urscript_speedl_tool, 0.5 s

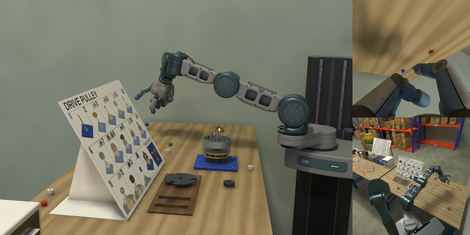R -88 344 1834, -27 84 47, -86 -43 27, 53, tips 0 29 121, 20 0 158, 0 100 154, -20 0 158. Base. Camera 473, 0 21 98, 100 -1 0

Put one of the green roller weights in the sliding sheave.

speedl(in_tool([-0.094, 0.126, 0.207, -0.31, -0.08, 0.81]), a=5)
rq_move(171)
set_thumb([0.000, 0.000, 0.000])
set_index([0.000, 0.000, 0.000])
set_middle([0.000, 0.000, 0.000])
set_ring([0.000, 0.000, 0.000])
set_base([0.000, 0.000, 0.000])
